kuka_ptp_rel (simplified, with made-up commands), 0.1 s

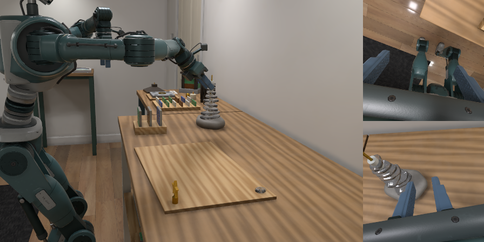R joints 90 42 -91 94 -127 61 58, 640 -188 189, 71 5 -71, 7 -100 0, 29. L joints 102 51 -76 131 -69 102 -97, 309 170 250, 0 0 -100, 0 -100 0, 110. Torso joints 413. Base. Camera 19 -1359 387, 39 89 -25, 92 -39 2

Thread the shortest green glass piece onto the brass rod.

R: PTP_REL {A1 -1.10, A2 2.95, A3 -0.10, A4 1.74, A5 -1.33, A6 -0.32, A7 1.02}
